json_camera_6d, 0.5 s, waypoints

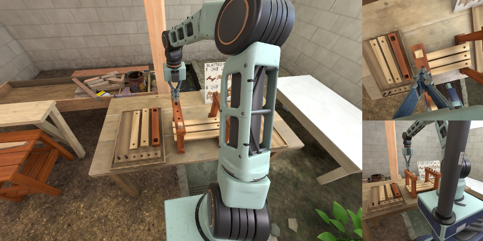R -29 -119 722, 1 66 75, 99 -11 9, 0. Base. Camera 1457, 0 -66 -75
{"arm": {"position": [-0.029, -0.119, 0.722], "rotation": [-0.140, -0.745, 0.652, 0.990, -0.110, 0.088], "gripper": 0.000}, "base": [0.000, 0.000, 0.000]}

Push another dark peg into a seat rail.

{"arm": {"position": [-0.101, -0.064, 0.692], "rotation": [-0.140, -0.746, 0.652, 0.990, -0.110, 0.088], "gripper": 0.026}, "base": [0.000, 0.000, 0.000]}
